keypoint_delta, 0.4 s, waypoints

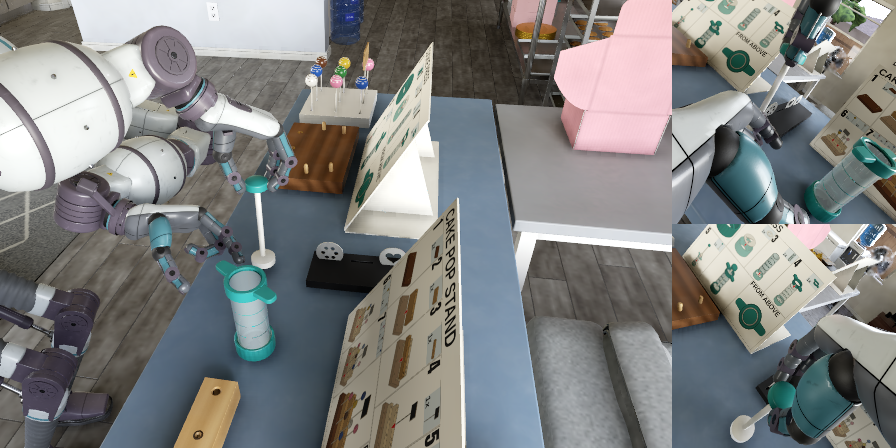R -142 465 735, 0 100 0, 94 0 33, 30, tips 22 32 153, 34 83 155, 9 83 154. L -222 585 649, 58 47 -67, -76 0 -65, 56, tips 21 -6 153, 21 -110 155, 9 -54 93. Base. Camera 667, -1 61 80, 100 1 0

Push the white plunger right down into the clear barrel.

R506372416517501496482501503t501513497i499494498m500494498 L500500500496500497503500503t500500500i500500500m500500500
